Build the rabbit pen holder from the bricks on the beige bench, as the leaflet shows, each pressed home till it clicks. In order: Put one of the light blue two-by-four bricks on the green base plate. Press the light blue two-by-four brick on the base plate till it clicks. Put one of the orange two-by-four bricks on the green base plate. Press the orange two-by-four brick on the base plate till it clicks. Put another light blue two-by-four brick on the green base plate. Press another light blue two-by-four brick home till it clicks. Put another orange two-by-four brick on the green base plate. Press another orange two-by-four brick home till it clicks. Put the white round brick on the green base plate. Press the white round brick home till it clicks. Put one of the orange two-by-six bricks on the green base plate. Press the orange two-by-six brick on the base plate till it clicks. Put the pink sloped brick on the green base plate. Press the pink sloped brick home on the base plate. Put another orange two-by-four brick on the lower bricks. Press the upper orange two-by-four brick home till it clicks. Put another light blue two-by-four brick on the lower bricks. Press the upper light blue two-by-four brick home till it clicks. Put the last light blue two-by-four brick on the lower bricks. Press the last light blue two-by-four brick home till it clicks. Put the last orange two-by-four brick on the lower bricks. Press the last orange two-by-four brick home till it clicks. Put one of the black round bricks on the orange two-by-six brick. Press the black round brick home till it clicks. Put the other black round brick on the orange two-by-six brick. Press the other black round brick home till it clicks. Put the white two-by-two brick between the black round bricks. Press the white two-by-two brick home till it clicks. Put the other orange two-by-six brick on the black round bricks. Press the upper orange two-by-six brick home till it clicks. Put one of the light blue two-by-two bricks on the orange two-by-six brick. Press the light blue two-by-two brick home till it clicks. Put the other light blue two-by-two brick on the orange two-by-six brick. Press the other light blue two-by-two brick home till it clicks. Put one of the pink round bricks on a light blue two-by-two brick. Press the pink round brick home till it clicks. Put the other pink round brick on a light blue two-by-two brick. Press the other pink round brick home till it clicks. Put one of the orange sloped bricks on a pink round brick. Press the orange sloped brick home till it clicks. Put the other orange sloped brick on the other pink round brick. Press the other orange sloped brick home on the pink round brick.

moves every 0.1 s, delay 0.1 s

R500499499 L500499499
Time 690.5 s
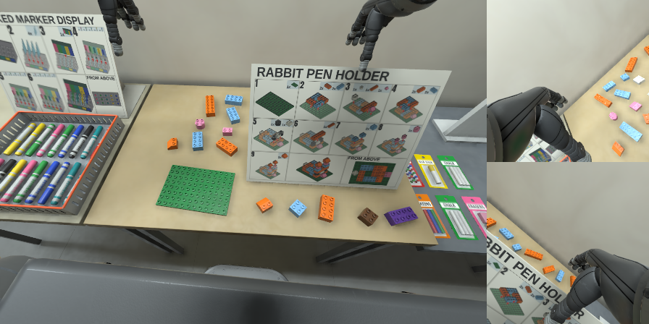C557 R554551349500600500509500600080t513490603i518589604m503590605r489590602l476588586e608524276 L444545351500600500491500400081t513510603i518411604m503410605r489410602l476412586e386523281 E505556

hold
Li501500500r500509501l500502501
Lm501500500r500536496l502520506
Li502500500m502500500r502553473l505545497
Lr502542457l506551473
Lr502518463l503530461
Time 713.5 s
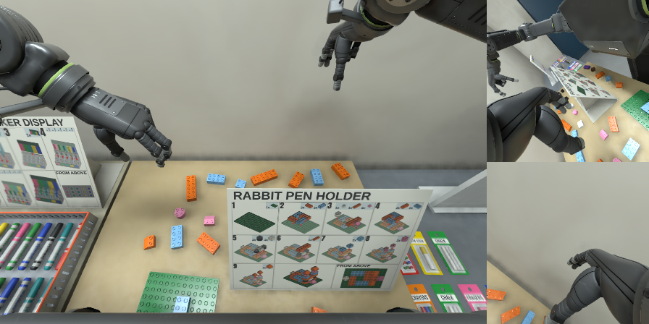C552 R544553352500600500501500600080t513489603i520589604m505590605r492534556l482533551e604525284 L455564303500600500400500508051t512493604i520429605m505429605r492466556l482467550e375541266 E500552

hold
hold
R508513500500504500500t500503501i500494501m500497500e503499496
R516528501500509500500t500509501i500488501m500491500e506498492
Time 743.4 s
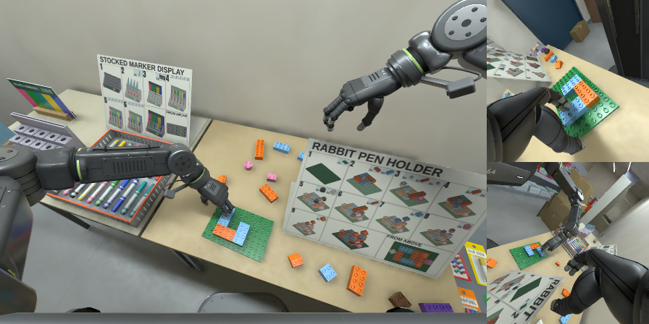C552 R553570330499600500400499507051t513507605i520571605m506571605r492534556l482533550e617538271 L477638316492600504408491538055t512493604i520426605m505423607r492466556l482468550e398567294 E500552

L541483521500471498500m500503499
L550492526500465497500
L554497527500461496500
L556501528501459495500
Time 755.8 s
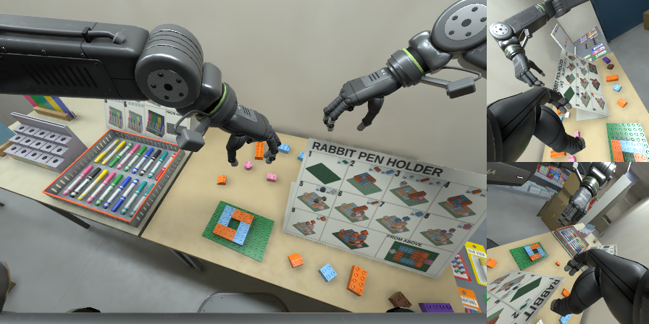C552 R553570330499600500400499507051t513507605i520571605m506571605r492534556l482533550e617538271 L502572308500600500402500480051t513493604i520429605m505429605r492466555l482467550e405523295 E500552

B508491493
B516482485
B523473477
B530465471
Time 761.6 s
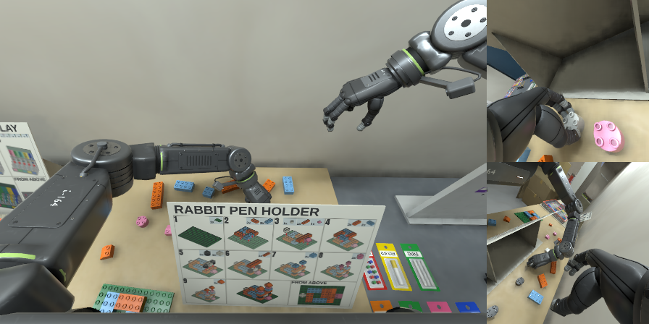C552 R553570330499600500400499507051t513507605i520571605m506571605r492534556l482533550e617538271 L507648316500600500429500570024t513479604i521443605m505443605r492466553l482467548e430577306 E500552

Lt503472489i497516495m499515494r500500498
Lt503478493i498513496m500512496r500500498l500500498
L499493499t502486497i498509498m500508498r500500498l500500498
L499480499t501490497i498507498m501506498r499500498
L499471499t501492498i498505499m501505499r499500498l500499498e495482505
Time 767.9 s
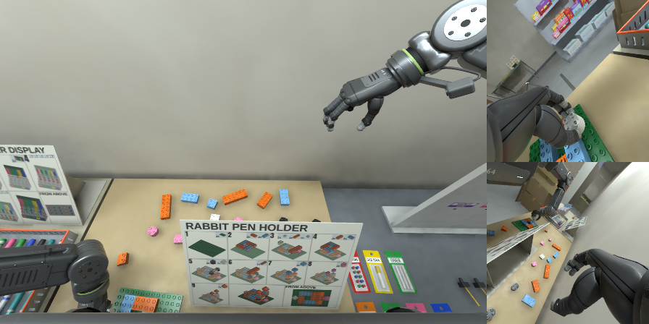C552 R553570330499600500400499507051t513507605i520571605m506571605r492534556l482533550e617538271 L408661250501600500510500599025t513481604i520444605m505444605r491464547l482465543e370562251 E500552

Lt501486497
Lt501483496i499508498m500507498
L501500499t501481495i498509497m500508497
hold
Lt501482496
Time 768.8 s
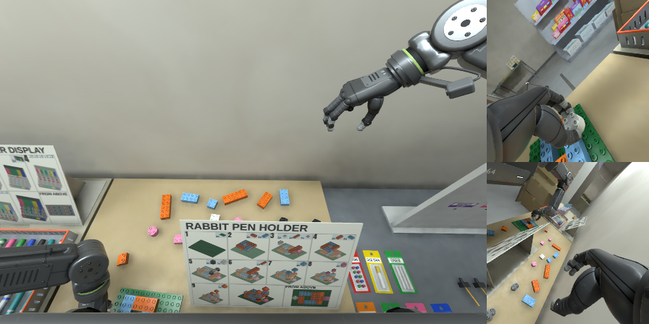C552 R553570330499600500400499507051t513507605i520571605m506571605r492534556l482533550e617538271 L408661250501600500510500599025t513481605i520443605m505444605r491464547l482465543e370562251 E500552

L500499500500502500500i498509497
L498499501501506498500
L497503502501507498500
L498508501t501480494i499510497m500509497
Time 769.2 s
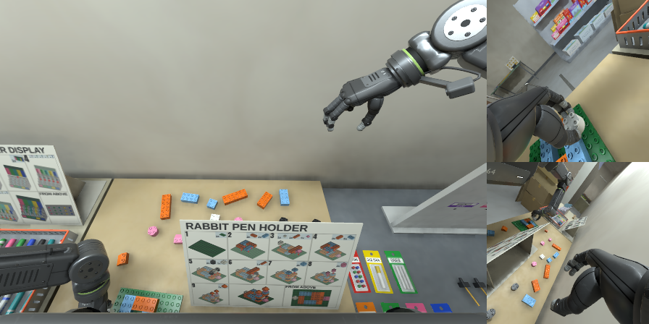C552 R553570330499600500400499507051t513507605i520571605m506571605r492534556l482533550e617538271 L408661251501600500512500599025t513481604i520443605m505444605r491464547l482465543e370562251 E500552

L499513500t502478494
L500515500t502478493i499511497
L501513500
L503509499t501480494
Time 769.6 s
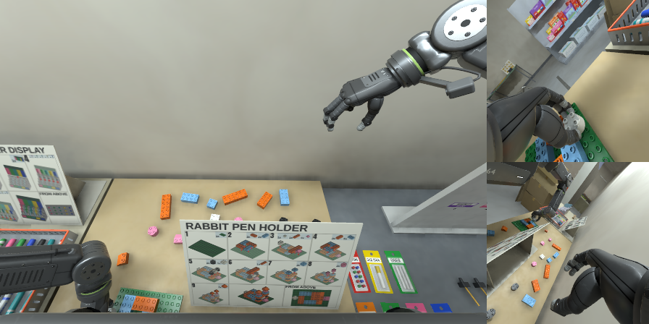C552 R553570330499600500400499507051t513507605i520571605m506571605r492534556l482533550e617538271 L407664251502600500517499599025t513481604i520443605m506443605r491464547l482465543e371564253 E500552

L503505498
L502503499t501482495i498510498
L501503499t501483496m499508497e500504498
L501504499t501484496i498509498
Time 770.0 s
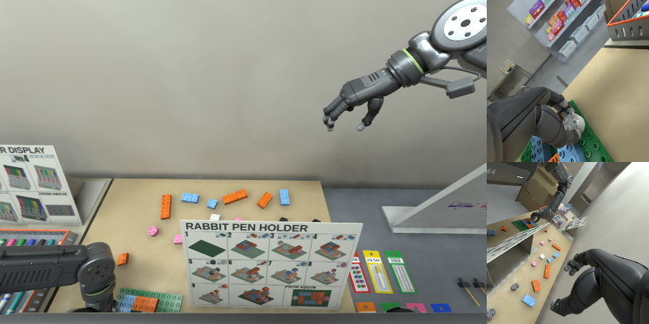C552 R553570330499600500400499507051t513507605i520571605m506571605r492534556l482533550e617538271 L408667251502600500517499599025t513481604i521443605m506443606r491464547l482465543e372566255 E500552

L500504499t501485496m500507497
L500503499t501487497i499507498m500506498
Lt501488497
Lt501485497i499508498
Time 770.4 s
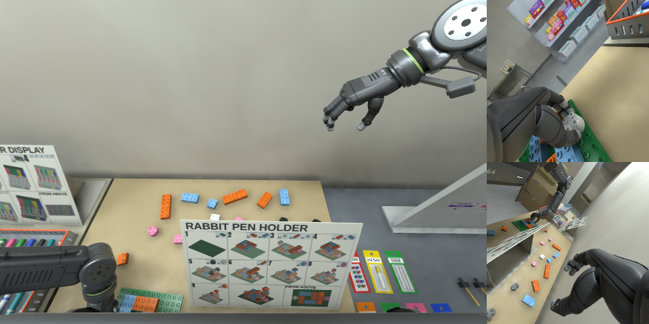C552 R553570330499600500400499507051t513507605i520571605m506571605r492534556l482533550e617538271 L408668251502600500517499599025t513481604i520443606m505443605r491464547l482465543e372567255 E500552

Lt502482495i498509497m500508497
Lt502479494i498510497m500509497
hold
Lt502477493i498512497m500510496
Lt502483496i499508498m500507498
L500500499t500495499i500503499m500502499
L500499499t500501500i500499500m500499500
Lt500501500i500499500m500499500
Lt500502500i500498500m500498500
L501497499t500502500i500498500m500498500
L501494499t500505500i500494500m500494500r500500501l500500501
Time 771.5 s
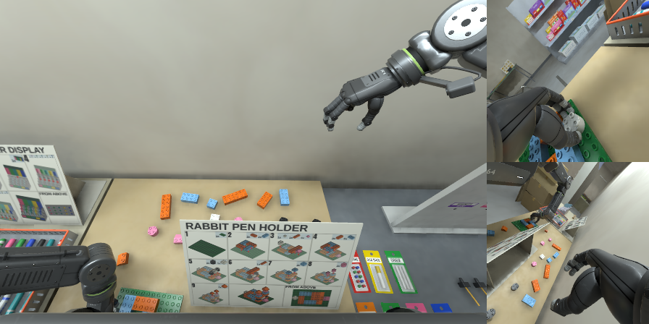C552 R553570330499600500400499507051t513507605i520571605m506571605r492534556l482533550e617538271 L408668251502600500517499599029t513483604i520442605m505442605r491464547l482465543e372567255 E500552

L500488499t500503500r500502503l500502502
L500483502501500500500t500501500i500497500m500497500r500502506l501503503
L501484510503498500500t500505500i500494500m500494500r500501504l500501503
L502488518506496501500t500506500i500493500m500493500r500500503l500500503
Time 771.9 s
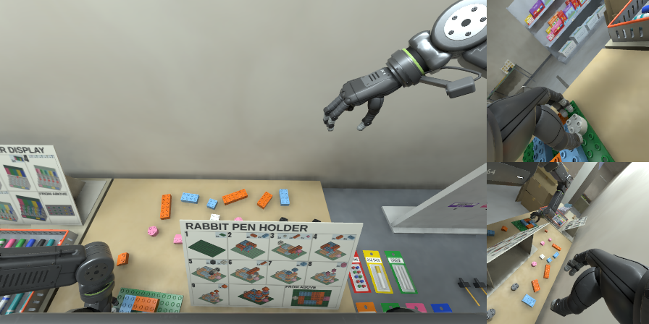C552 R553570330499600500400499507051t513507605i520571605m506571605r492534556l482533550e617538271 L408665251502600501517499599038t512487604i520436606m505436605r491465550l482467545e371565253 E500552

L502494522507495501500r500500502l501501502
L502499519506496501500l501501502
L501503512r500500502
L501505505l500500501
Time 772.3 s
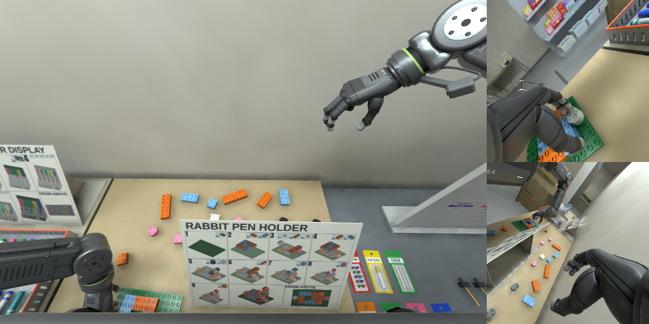C552 R553570330499600500400499507051t513507605i520571605m506571605r492534556l482533550e617538271 L409662258501600507512493599050t512492604i520429606m505429605r492466554l482468548e371563252 E500552

L500507501r500501501
L500508500501500500500
L500510499l500499501
L500510499
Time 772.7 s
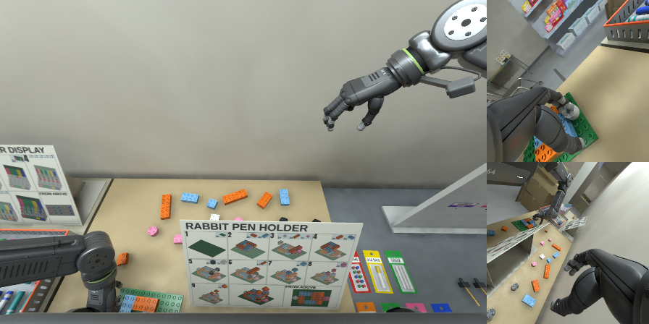C552 R553570330499600500400499507051t513507605i520571605m506571605r492534556l482533550e617538271 L409664259501600509511491599051t512493604i520429606m505429605r492466555l482468549e371564253 E500552

L500511500
L500510500
Li499498500m500498501
L499509500m500497502
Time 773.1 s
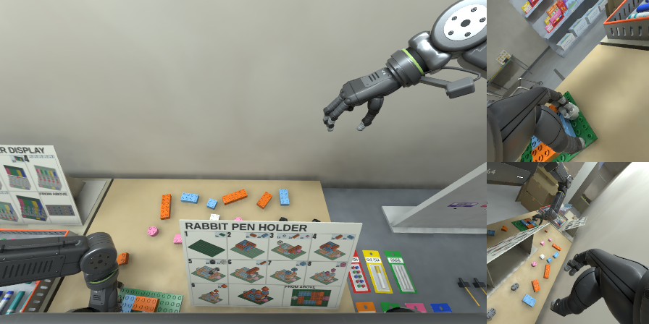C552 R553570331499600500400499507051t513507605i520571605m506571605r492534556l482533550e617538271 L408666259501600508511492599050t512493604i520430605m505431604r492467555l482467550e371566255 E500552

hold
Lm500496502
R498499499 Li499497500
Li499496501m500495503
L500506501
L500503501m500494503
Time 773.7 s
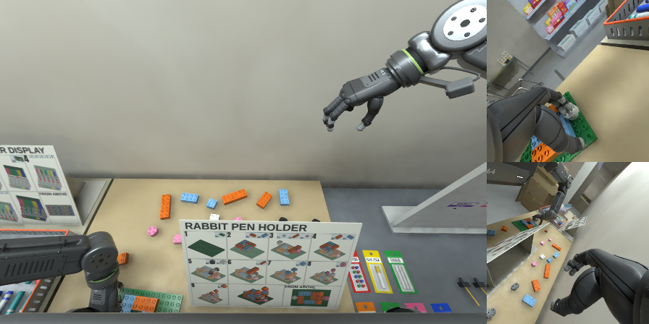C552 R553570331499600500400499507051t513507605i520571605m506571605r492534556l482533550e617538271 L408666259501600506512494599049t512493604i520430605m505431604r492467555l482467550e371566255 E500552

L500501501i499496500
L500499501
L500497500i499497500
L501494499
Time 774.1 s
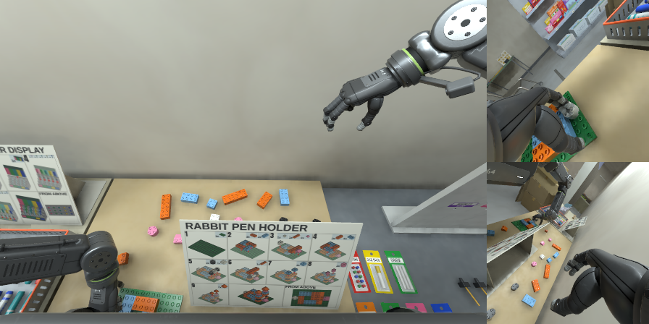C552 R553570330499600500400499507051t513507605i520571605m506571605r492534556l482533550e617538271 L409665260501600507512493599052t512493604i520427605m505428606r492467555l482467550e372565255 E500552

L501490499i499500500
L501485499i500502500
L502479507500494500500i501503500m500503499
L504475517500486500500
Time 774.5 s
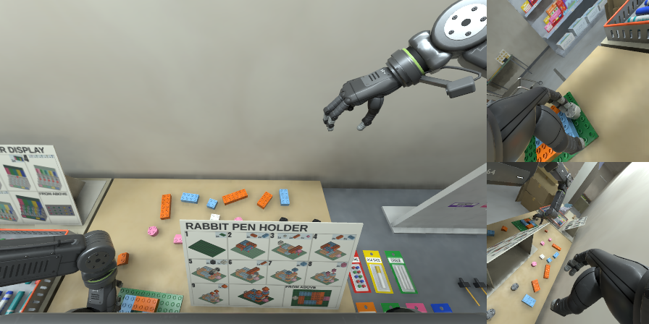C552 R553570330499600500400499507051t513507605i520571605m506571605r492534556l482533550e617538271 L409662260501600509511491599054t512493604i519426605m505425607r492467555l482467550e371564253 E500552

L507477533499476500500m500503499
L510484547499468500500
L512492557498462500500
L513497559498459499500
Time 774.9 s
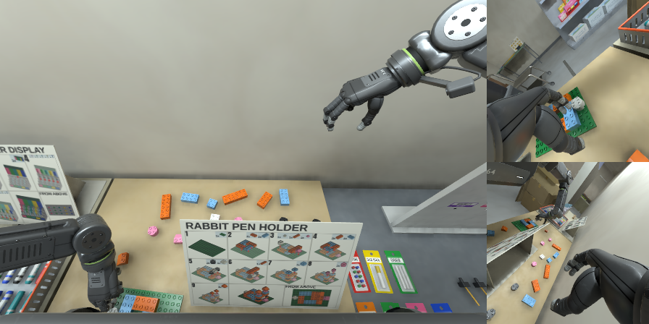C552 R553570331499600500400499507051t513507605i520571605m506571605r492534556l482533550e617538271 L411655269499600508489492599052t512493604i520429606m505428606r492467555l482467550e371562253 E500552

L513499558498458499500
L512500556499457498500
L512500555500457498500
L511501555500457498500
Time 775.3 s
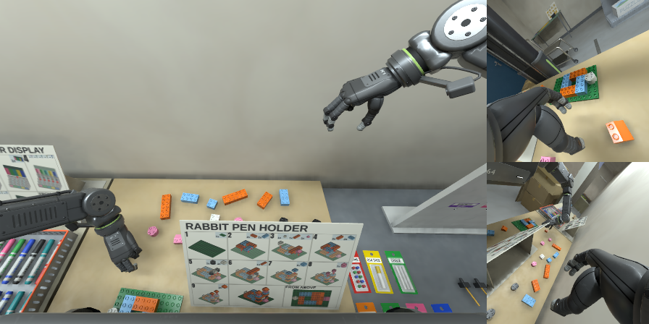C552 R553570330499600500400499507051t513507605i520571605m506571605r492534556l482533550e617538271 L415655287497600504445495584052t512493604i520429606m505429606r492467555l482467550e373564260 E500552

L511501555500458498500
L511501555500458498500e509505519
L511501556500457498500
L512502558500457498500
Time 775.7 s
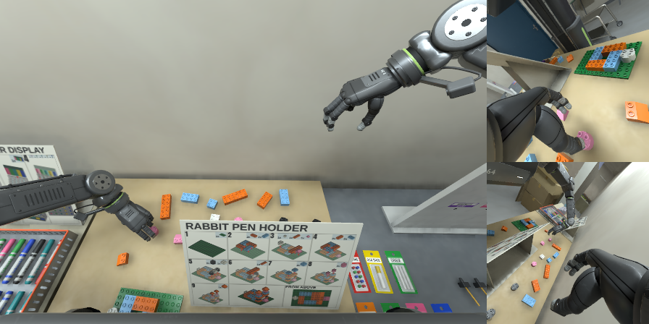C552 R553570330499600500400499507051t513507605i520571605m506571605r492534556l482533550e617538271 L419655306497600501413497549052t512493604i520429606m505429606r492467555l482467550e376566266 E500552

L512506559500458498500
L512511558501460499500
L509517546501467499500
L506521529502478499500
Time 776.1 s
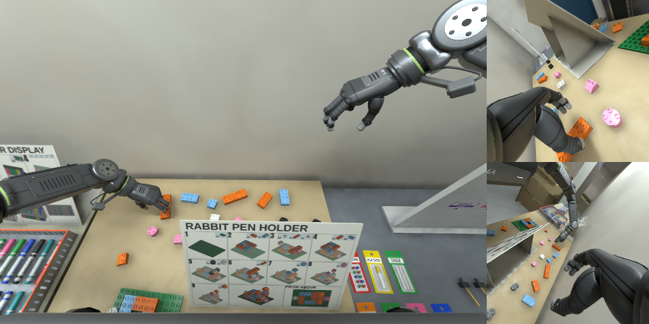C552 R553570330499600500400499507051t513507605i520571605m506571605r492534556l482533550e617538271 L423657325499600499400499503052t512493604i520429606m505429606r492467555l482467550e380569273 E500552

L503519513502488500500
L501512504
hold
hold
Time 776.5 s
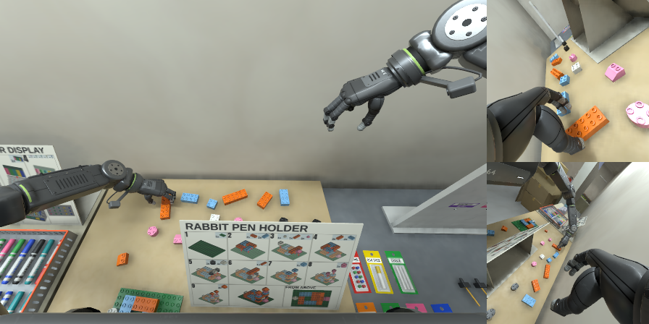C552 R553570330499600500400499507051t513507605i520571605m506571605r492534556l482533550e617538270 L425663333500600500401500483052t512493604i520429606m505429606r492467555l482467550e383574275 E500552

L500501498500500500500
hold
hold
L499504498
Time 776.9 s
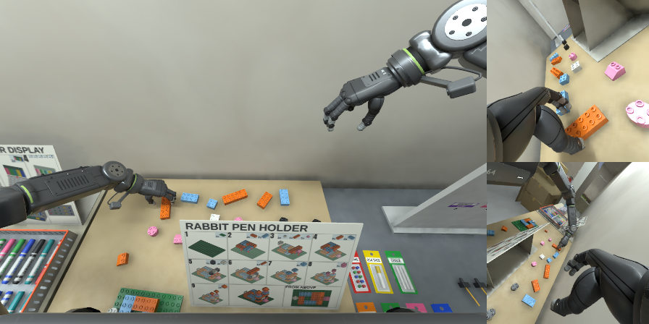C552 R553570330499600500400499507051t513507605i520571605m506571605r492534556l482533550e617538271 L425663333500600500401500483052t512493604i520429606m505429606r492467555l482467550e383574276 E500552

L498509498500501500500t500497500i500502500m500503500
L498515498t500492500i500508500m500509500
L499518499t500488500i500512500m500512500e509510507
L500516499t500489500i500512500m500512500
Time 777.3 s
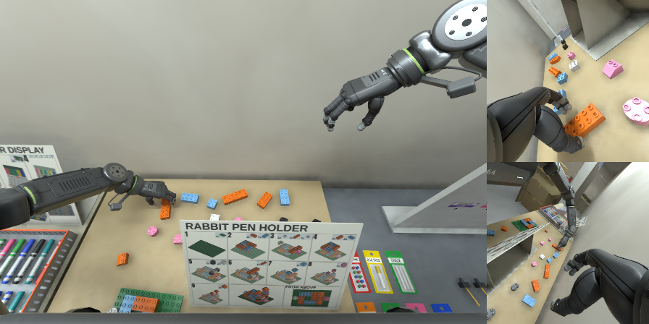C552 R553570330499600500400499507051t513507605i520571605m506571605r492534556l482533550e617538271 L424666332500600500401500483045t512490604i520432606m505432606r492467555l482467550e384576276 E500552

L500511499t500495500i500506500m500506500
Lt501500500m500501500
L500503499t501484496i499509498m500508497r500500499l500500499
Lt504467488i498517495m499516493r500500498l500500498
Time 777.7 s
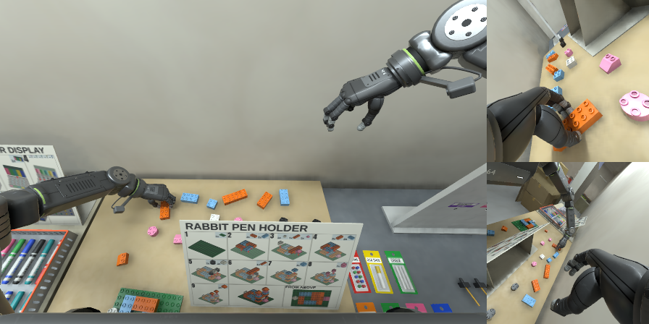C552 R553570330499600500400499507051t513507605i520571605m506571605r492534556l482533550e617538271 L424670332500600500401500484029t512483605i520441606m505441606r492467555l482467550e386578277 E500552

Lt505458478i497522491m499521489r500500497l501500498
Lt505460481i497521492m499520491l501499498
Lt505462482r500500498l501499498
Lt504465484i499520493m499519492r500500498l500500498
Lt503471489i499516495m499516494r500500498l500500498
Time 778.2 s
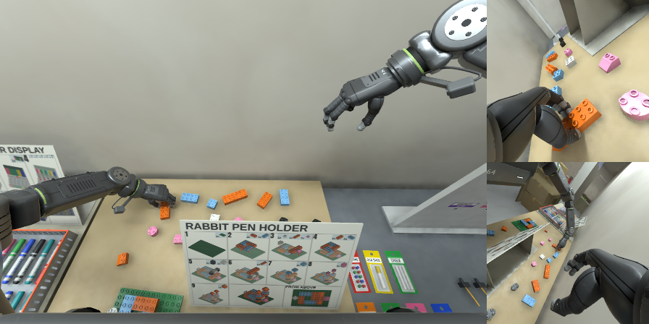C552 R553570330499600500400499507051t513507605i520571605m506571605r492534556l482533550e617538271 L424670332500600500401500484025t513480604i519442605m505443605r492467552l482466547e386578277 E500552

L502492496500501500500t502479493i499512497m499511496r500500498l500500498
L505477491500503500500t501483496i499509498m499509498r500500498
L514469480500507500500t501486497i500508498m500507498r500499498l500499498
L526472464500512500500t500489498i499507499m500506498r500499498
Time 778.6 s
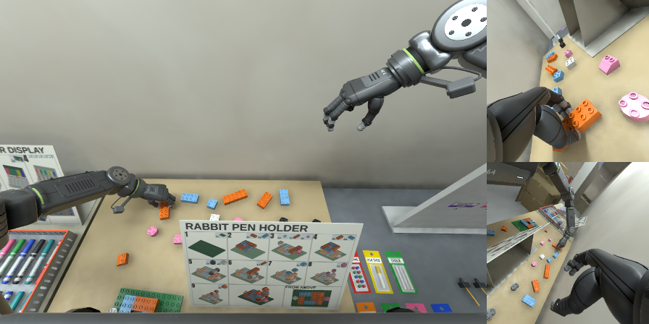C552 R553570330499600500400499507051t513507605i520571605m506571605r492534556l482533550e617538270 L425668331500600500401500485026t513481604i520442605m505442605r492467550l482466545e385576276 E500552

L535481451500516499500t500490498i499505499m500505498
L539489446500518499500t501487497i499506499m500506498r500499499e492489492
L536494449499516499500t502480495i499509498m500509497
L528496460499512499500t503474492i499512497m499512496r500499500
